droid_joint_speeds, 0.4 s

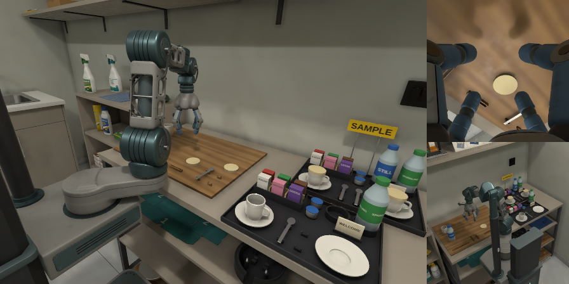R joints 36 -59 6 103 0 71 113, 510 35 996, 0 0 -100, 0 -100 0, 75, tips 0 -47 158, 47 0 158, 0 47 157, -47 0 158. Torso joints 548. Base. Camera -165 -596 1319, 75 54 -39, 59 -80 3

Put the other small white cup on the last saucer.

[-0.46, 0.17, 0.46, -0.58, -0.02, 0.13, -0.06, 0.53, 0.000, 0.000, 0.000, 0.000, 0.000, 0.000, 0.000, 0.000, 0.000, 0.000, 0.000, 0.000, -0.001, 0.000, 0.000, 0.000]
